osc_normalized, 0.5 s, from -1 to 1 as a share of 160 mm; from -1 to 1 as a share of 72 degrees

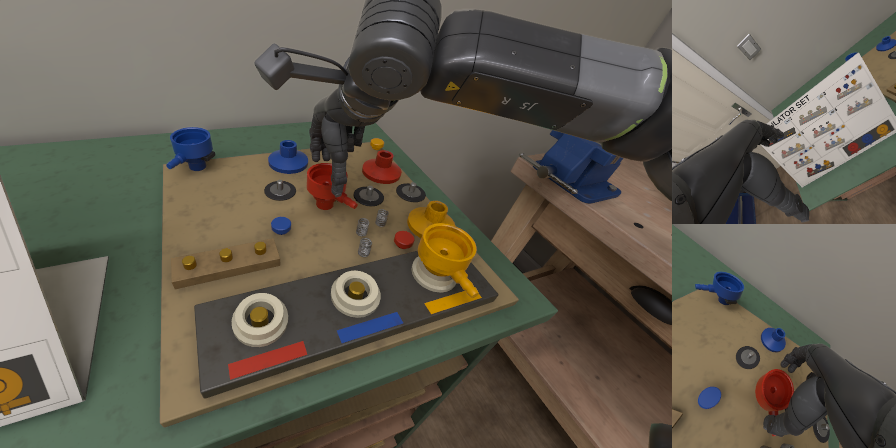R 570 -189 85, 0 0 -100, 100 -9 0, 74, tips 15 2 124, 24 91 125, 6 91 125, -10 40 66, -21 39 59. L 329 401 333, 0 0 -100, -100 0 0, 96, tips 15 12 123, 21 -106 124, 4 -106 125, -13 -107 122, -28 -104 102. Base. Head -22 30. Camera 203 -33 346, 66 -32 -68, -36 -93 9

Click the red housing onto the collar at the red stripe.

[-0.001, 0.001, -0.060, 0.000, 0.000, 0.000, -0.10, 0.001, 0.054, 0.000, 0.000, -0.037, 0.000, 0.000, -0.052, 0.000, 0.000, 0.000, 0.000, 0.000, 0.000, 0.000, 0.000, 0.000, 0.000, 0.000, 0.000, 0.000, -1.00, 0.000, 0.000, 0.000, 0.000, 0.000, 0.000, 0.000, 0.000, 0.000, 0.000, 0.000, 0.000, 0.000, 0.000, 0.000, 0.000, 0.000, 0.000, 0.000, 0.000]
